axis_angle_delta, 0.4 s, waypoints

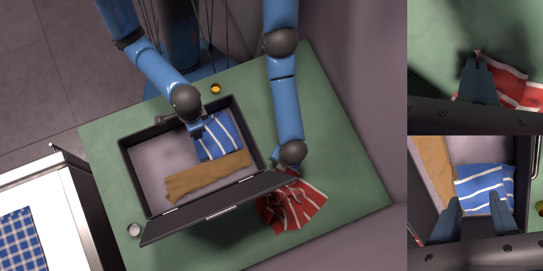R 400 -128 187, 14 3 -99, -99 -2 -14, 40. L 585 120 14, 2 1 -100, 77 64 3, 2. Base. Camera 674 -210 1339, -21 8 -97, 37 93 0

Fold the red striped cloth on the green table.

right position: 0.0 0.0 0.1
left position: -0.1 0.3 0.4; rotation: -0.28 0.62 0.73 0.2; gripper: 0.0
base: 0.1 0.0 0.0
